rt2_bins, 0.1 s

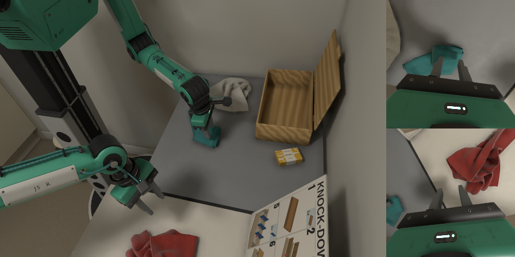R 425 -340 973, 30 0 -96, -29 -95 -9, 40. L 478 13 887, 10 12 -99, -2 -99 -12, 38. Camera 706 -623 1616, -29 63 -72, 95 28 -13

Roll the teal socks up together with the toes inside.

0 128 128 128 128 128 128 163 122 127 120 129 128 116 168
